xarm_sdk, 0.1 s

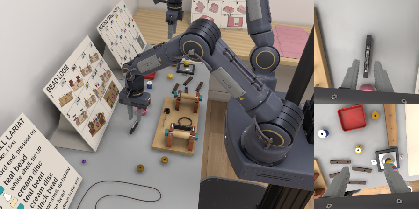R 462 -401 231, 1 0 -100, -11 -99 0, 60. L 537 38 55, 0 0 -100, 99 -14 0, 25. Base. Camera 325 891 813, 11 -78 -62, -98 -18 4
right.set_servo_cartesian([461.7, -401.0, 231.0, 179.9, -0.3, -6.5])
right.set_gripper_position(466)
left.set_servo_cartesian([536.8, 38.1, 55.5, -179.7, -0.1, 81.9])
left.set_gripper_position(195)
base.move(0.0, 0.0, 0.0)

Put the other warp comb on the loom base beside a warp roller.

right.set_servo_cartesian([461.7, -400.9, 231.0, 179.9, -0.3, -6.5])
left.set_servo_cartesian([538.5, 37.4, 54.6, -180.0, -0.1, 82.2])
base.move(0.1, 0.1, 0.0)
